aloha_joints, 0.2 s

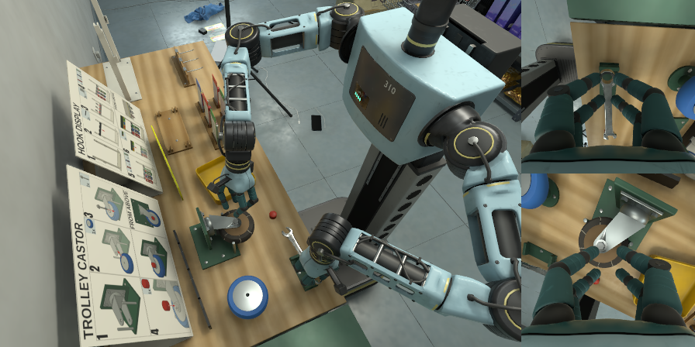R joints 83 21 -93 93 77 -70 138, 491 20 931, 16 21 -96, 45 -89 -12, 22, tips 19 -19 131, 19 19 131, -19 19 131, -19 -19 131. L joints 53 69 -72 126 70 -83 -121, 369 246 881, 1 -1 -100, 100 5 0, 13, tips 19 13 130, 19 -16 131, -19 -12 131, -19 12 131. Torso joints 721. Base. Camera 596 440 1672, -23 -54 -81, -93 38 1
[0.931, 1.208, -1.254, 2.201, 1.225, -1.455, -2.120, 0.12, 0.019, 0.013, 0.130, 0.019, -0.016, 0.131, -0.019, -0.012, 0.131, -0.019, 0.012, 0.131, 1.448, 0.364, -1.624, 1.621, 1.349, -1.228, 2.402, 0.20, 0.019, -0.019, 0.131, 0.019, 0.019, 0.131, -0.019, 0.019, 0.131, -0.019, -0.019, 0.131, 0.721, 0.000, 0.000, 0.000]

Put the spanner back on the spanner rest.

[0.883, 1.201, -1.294, 2.138, 1.168, -1.386, -2.234, 0.00, 0.019, 0.002, 0.126, 0.019, -0.001, 0.124, -0.019, 0.004, 0.123, -0.019, -0.002, 0.125, 1.457, 0.264, -1.617, 1.521, 1.384, -1.328, 2.568, 0.20, 0.019, -0.020, 0.131, 0.019, 0.020, 0.131, -0.019, 0.020, 0.131, -0.019, -0.019, 0.131, 0.721, 0.000, 0.000, 0.000]
